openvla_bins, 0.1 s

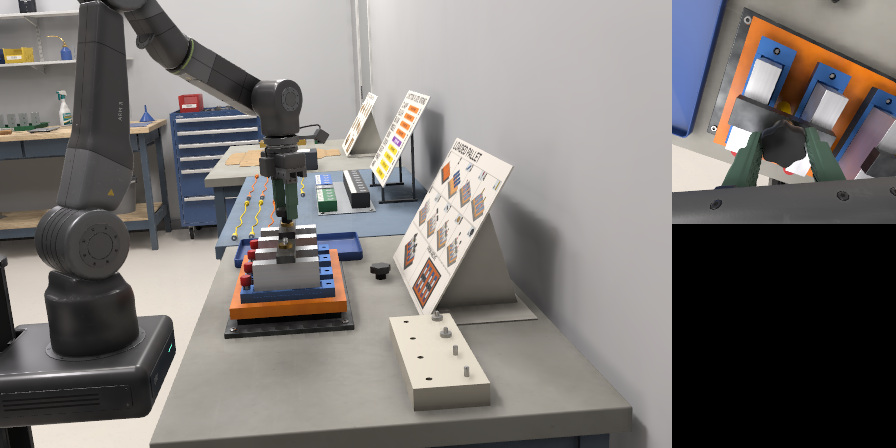R -100 -25 1448, 5 97 23, 51 17 -84, 41. Base. Camera 454, -6 -97 -23

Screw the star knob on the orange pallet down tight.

128 128 128 130 167 137 69 128 128 128
